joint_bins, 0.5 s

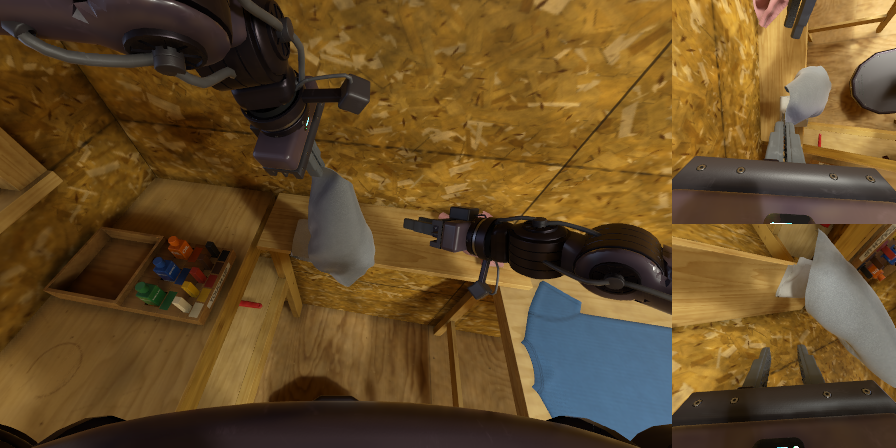R joints 111 91 -128 137 -19 -10 -71, 463 -166 1215, 64 56 -53, -40 83 40, 35. L joints 149 30 -116 119 -55 26 79, 451 30 1371, 35 -23 -91, -89 23 -40, 2. Torso joints 930. Base. Head 0 52. Camera 130 -2 1635, 62 0 -79, 0 -100 0

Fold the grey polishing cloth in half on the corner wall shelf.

86 138 119 119 189 156 231 80 127 128 128 129 129 127 128 1 130 128 128 128 128 128
